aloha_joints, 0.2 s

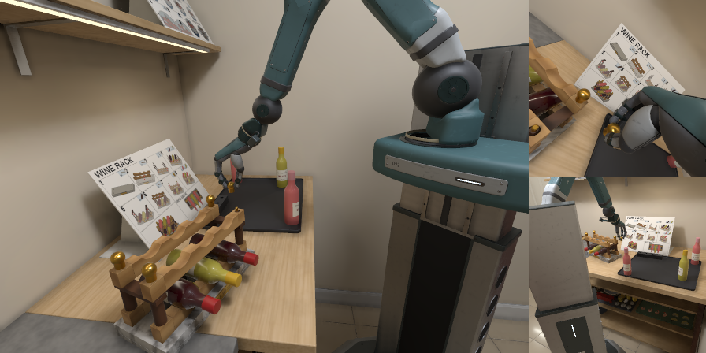R joints 53 30 126 -14 -1, 372 -384 192, 0 -2 -100, 62 -79 1, 16, tips 15 30 124, 22 61 125, 4 61 126. Torso joints 772. Base. Camera 668 268 462, -50 -80 -34, -83 55 -4
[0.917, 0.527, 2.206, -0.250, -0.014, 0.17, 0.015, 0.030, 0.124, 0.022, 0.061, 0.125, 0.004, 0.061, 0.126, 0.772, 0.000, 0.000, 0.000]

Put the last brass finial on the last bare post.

[0.813, 0.438, 2.302, -0.257, -0.015, 0.01, 0.016, 0.046, 0.119, 0.020, 0.049, 0.121, 0.004, 0.054, 0.122, 0.772, 0.000, 0.000, 0.000]
